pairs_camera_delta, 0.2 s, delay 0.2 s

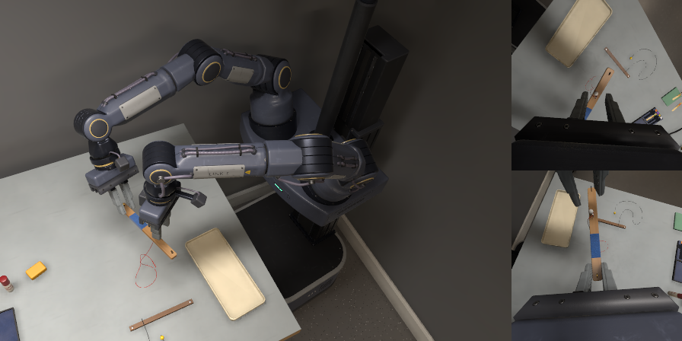R -321 89 1198, 21 86 47, -66 48 -58, 17. L -221 133 1127, -14 67 73, -33 67 -67, 32. Camera 1240, 11 -60 -80

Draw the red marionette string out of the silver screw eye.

R: position x=+0 y=+0 z=+0 grip=-17 | L: position x=-3 y=+15 z=+17 rotation rx=-0.3 ry=+0.7 rz=+0.1 grip=-3
